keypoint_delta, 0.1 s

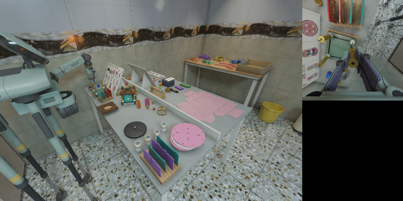R -628 475 1238, -1 100 1, -61 0 -79, 18. Base. Camera 663, -2 51 86, 100 4 0

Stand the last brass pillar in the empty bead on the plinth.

R499521501500500490509500503 B500500500
